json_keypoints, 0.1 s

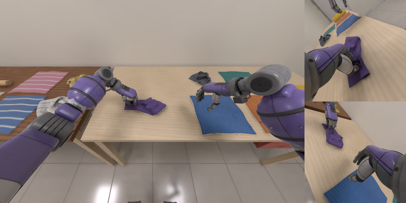R 480 -239 934, 1 1 -100, 86 50 1, 44, tips 15 17 124, 21 76 126, 4 76 126, -13 77 122. L 572 129 818, 0 0 -100, 0 100 0, 0, tips 16 -44 122, 17 -59 125, 4 -53 124, -13 -52 122. Base. Head 0 48. Camera 171 0 1291, 67 0 -74, 0 -100 0
{"right": {"points": [479.2, -240.2, 1053.9, 452.1, -255.7, 933.6, 507.5, -223.3, 934.1], "thumb": [14.8, 17.2, 124.1], "index": [21.5, 76.3, 125.5], "middle": [3.5, 76.4, 125.6], "ring": [-12.6, 76.8, 122.0]}, "left": {"points": [572.1, 128.8, 938.0, 571.8, 139.0, 818.0, 571.9, 119.0, 818.0], "thumb": [16.1, -43.6, 121.7], "index": [17.1, -58.6, 125.4], "middle": [3.7, -52.8, 123.6], "ring": [-12.7, -51.6, 121.5]}, "base": [0.0, 0.0, 0.000], "head": [0.002, 0.837]}

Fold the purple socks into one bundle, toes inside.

{"right": {"points": [479.9, -239.9, 1053.2, 452.6, -255.4, 933.0, 508.2, -222.9, 933.5], "thumb": [15.0, 17.7, 124.1], "index": [21.4, 75.6, 125.5], "middle": [3.6, 75.6, 125.6], "ring": [-12.5, 76.2, 122.0]}, "left": {"points": [572.7, 129.1, 933.5, 572.3, 140.1, 813.6, 572.4, 120.1, 813.4], "thumb": [18.8, -67.2, 109.7], "index": [19.4, -38.5, 117.4], "middle": [4.5, -47.3, 120.8], "ring": [-12.7, -51.0, 121.5]}, "base": [0.1, 0.0, 0.000]}
